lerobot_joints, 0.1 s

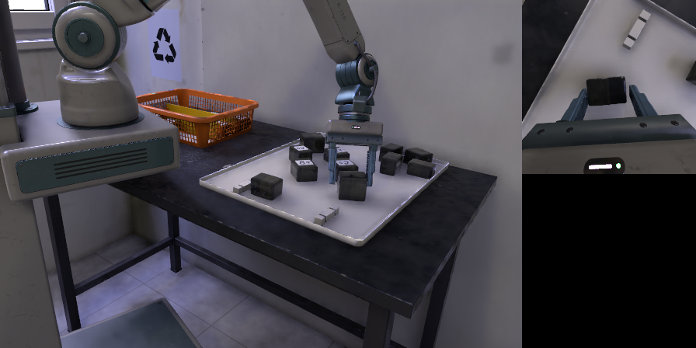R joints 27 49 -2 100 -33 40 -53, 464 -312 40, -25 -29 -92, -78 62 1, 65. Torso joints 522. Base. Camera -158 -853 379, 54 75 -38, 82 -58 3
{"j1.pos": 26.8, "j2.pos": 49.4, "j3.pos": -2.0, "j4.pos": 100.5, "j5.pos": -32.9, "j6.pos": 40.0, "j7.pos": -52.6, "grip.pos": 59, "t1.pos": 521.7, "forward.pos": 0.0, "left.pos": 0.0, "turn_left.pos": 0.0}

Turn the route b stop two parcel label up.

{"j1.pos": 13.6, "j2.pos": 56.5, "j3.pos": -10.4, "j4.pos": 95.4, "j5.pos": -41.2, "j6.pos": 51.8, "j7.pos": -39.7, "grip.pos": 59, "t1.pos": 521.9, "forward.pos": -0.1, "left.pos": 0.0, "turn_left.pos": 0.0}
